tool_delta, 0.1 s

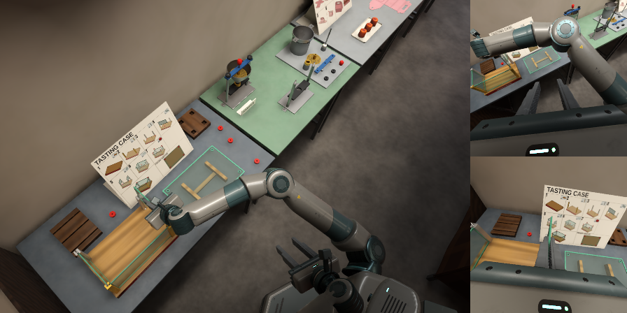R -260 1174 446, -58 64 50, 65 0 76, 4. L 221 983 237, -32 71 63, 89 0 45, 45. Base. Camera 1437, 5 87 48, 100 -6 0

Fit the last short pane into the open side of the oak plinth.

R495500504500500500496 L500500500500500500500 B500500500
